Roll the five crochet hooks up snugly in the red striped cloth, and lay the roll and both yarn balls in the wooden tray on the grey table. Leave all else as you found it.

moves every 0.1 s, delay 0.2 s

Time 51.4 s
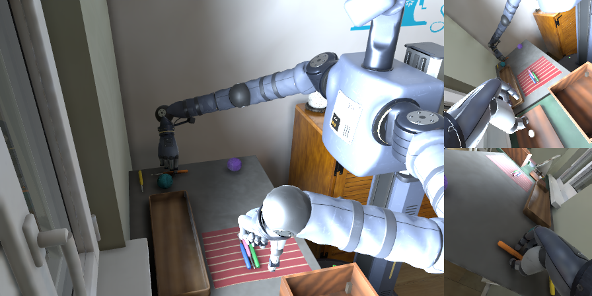C531 R455706559500600500519500402010t515530625i516566625m506544574r490541566l479539560e521636579 L523639382500600500520500402028t515483624i515424625m506456575r490460566l479461560e601604350

Rt500506499i500495500
Rt500507499i500495500
Ri500495500
Rt500503499i500497499
Rt501507497i501493497m500500498r500500498l500501498
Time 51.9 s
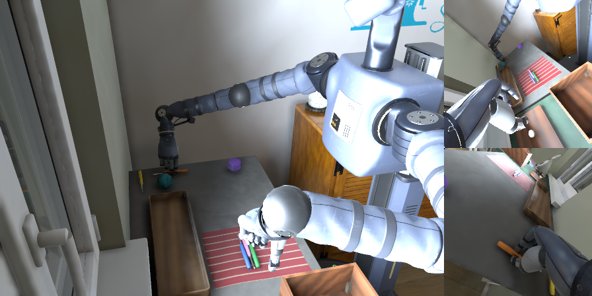C531 R455706559500600500519500402002t515536625i516561626m506544574r490541566l479539560e521636579 L523639382500600500520500402028t515483624i515424625m506456575r490460566l479461560e601604350

Rt501511496i502489496m500500497r500500497l501500497
R500498500t501512496l501501497
R500484500m500500497r500500497l501501497
R500469499m500500497r500500497
R505459491501504499500m500500497l500500498
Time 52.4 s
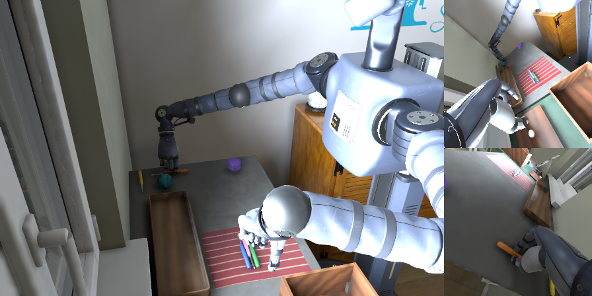C531 R455706559500600500519500402000t515537624i516560625m506544572r490540564l479539557e521636579 L523639382500600500520500402028t515483624i515424625m506456575r490460566l479461560e601604350

R511458478503509498500m500500497r500500497l500500498
R520472461505516497500e519494528
R527489447505521496500m500500497r500501497l500501498e517498521
R530499441505523496500 L500500500
R530500440506524496500m500500497r500501498l500501498
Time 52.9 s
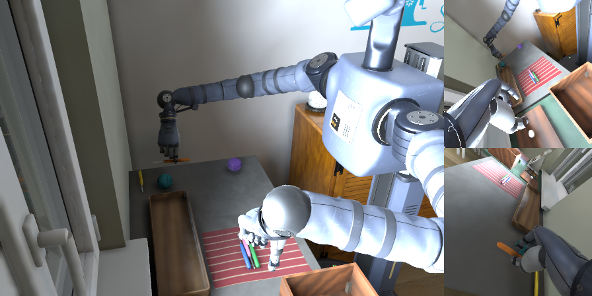C531 R459688549502600505506505400000t515537624i516560625m506544568r490540560l479540554e528632592 L523639382500600500520500402028t515483624i515424625m506456575r490460566l479461560e601605350

R530500440506524496500
R530500440505524496500m500500497r500501498
R530500440505524496500
R530500441506524496500
R529500441506525496500
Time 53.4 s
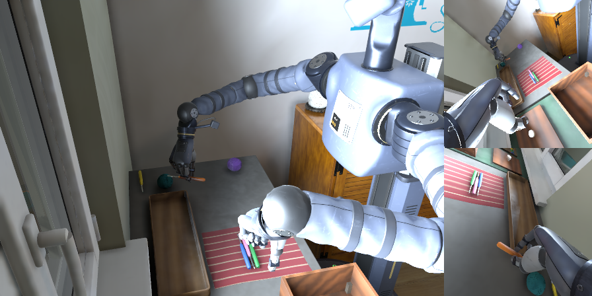C531 R476688518514598513464517408000t515537624i516560625m506544564r490542557l478541552e529634592 L523639382500600500520500402028t515483624i515424625m506456575r490460566l479461560e601604350

R529500441506525496500
R529500441506524496500
R529501441506524496500e483513442
R530501442507524496500e486511437
R530500442507524496500e492510433
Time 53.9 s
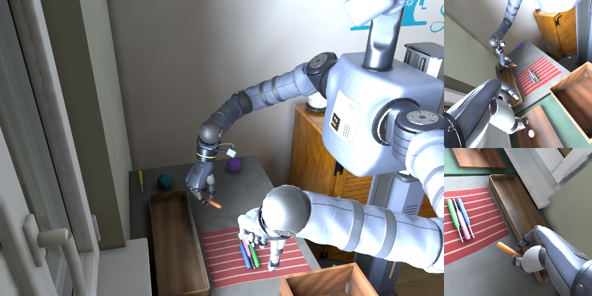C531 R492688486527595515430530435000t515537624i516560625m506544563r490542556l478541551e520643571 L523639382500600500520500402028t515483624i515424625m506456575r490460566l479461560e601604350

R529501443506524496500e498509431
R527503446506522496500e500501436
R522513458505517497500e502497451
R515522472503512499500e506502468
R507526486501507499500
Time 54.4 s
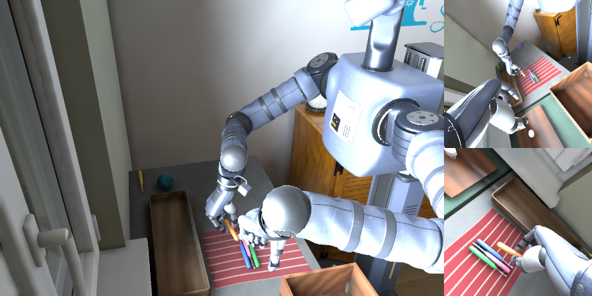C531 R509689454541591511413542475000t515537624i516560625m506544563r490542556l478541551e516647536 L523639382500600500520500402028t515483624i515424625m506456575r490460566l479461560e601605350

R503525495t502510497m500501500r499501500l500501499
R501523500
R500519500
R500512500
hold
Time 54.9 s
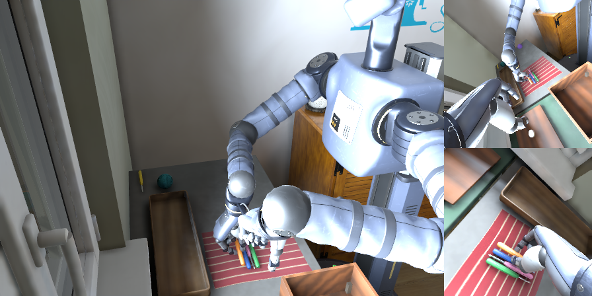C531 R513701446544590509411544487000t515537624i516560625m507545563r490543556l478542551e520650526 L523639382500600500520500402028t515483624i515424625m506456575r490460566l479461560e601605350

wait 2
R500499501t501505498i501494498
Rt500501500i500499500
R500498500t500498500i500502500
R500498500t500497500i500503500
Rt500497500i500503500
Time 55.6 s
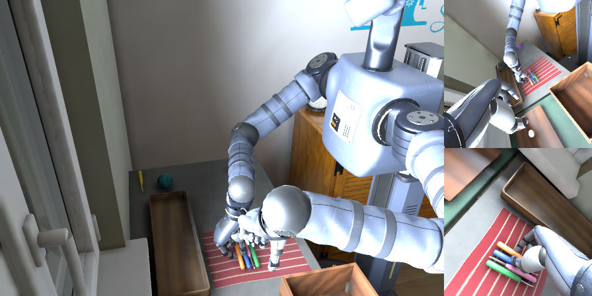C531 R513704446543590509411544487002t515536624i516560625m507545563r490543556l478542551e521651527 L523639382500600500520500402028t515483624i515424625m506456575r490460566l479461560e601605350

hold
Rt500497500i499500500m500500503r500500503l500499501
Rm500499507r500500504l501498505
R500497500t500495500i499502500m500499504r500499503l500498504
R500484501t500493500i500506500m500499506r500498506l501498506
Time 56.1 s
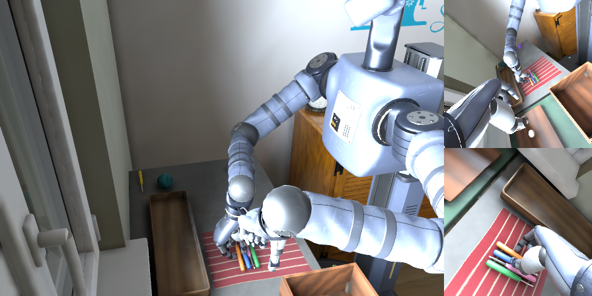C531 R513704446543590509411544487007t515533624i516564626m507545563r490543557l478542551e521651527 L523639382500600500520500402028t515483624i515424625m506456575r490460566l479461560e601605350

R498470503500500501500m500501504r500499504l500500503
R488464513500500502500l500501503
R478467525500500503500m500500502r500500502l501500502e485483523
R468479537499499504500m500500502l501500501e487485536
R462493545499498505500e492490545
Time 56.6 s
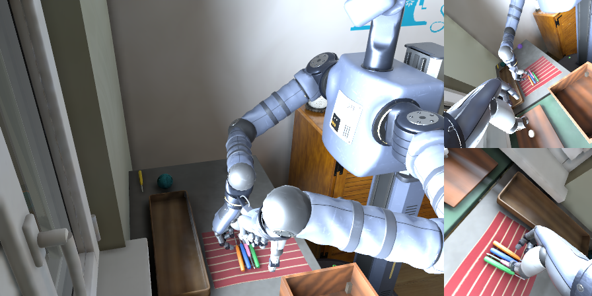C531 R511693449542590509411543487017t515525624i515569626m507545572r490541564l478540557e518648529 L523639382500600500520500402028t515483624i515424625m506456575r490460566l479461560e601605350

R459500549499499505500m500500501r500499501l500499501e496493548
R458500549498499506500m500499501e499492547
R458500548498499506500
R458500548499499506500
R459500549499499506500
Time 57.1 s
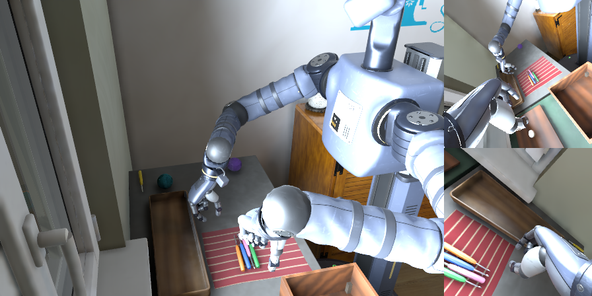C531 R490688472533594507407534484017t515525624i515570626m507544574r490540565l478539559e514642552 L523639382500600500520500402028t515483624i515424625m506456575r490460566l479461560e601605350

R459500549498499506500
R459501549498499506500
R459501548499499506500e508489529
R458501548499499506500e508488526
R458500548498499506500
